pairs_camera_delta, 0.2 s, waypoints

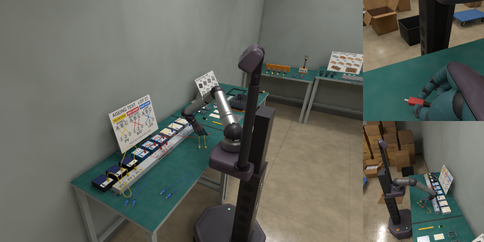R 198 104 1905, 57 62 54, 31 45 -84, 0, tips 16 36 123, 16 58 124, 7 45 63, -10 43 56, -22 42 51. Base. Camera 1040, 0 -88 -47

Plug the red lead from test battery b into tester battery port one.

position x=-4 y=-15 z=-11 rotation rx=-0.1 ry=+0.4 rz=+1.3 grip=-1 thumb thumb_x=+1 thumb_y=+13 thumb_z=-4 index index_x=+2 index_y=-12 index_z=-4 middle middle_x=+0 middle_y=+0 middle_z=+0 ring ring_x=-1 ring_y=+0 ring_z=+1 little little_x=+0 little_y=+0 little_z=+0
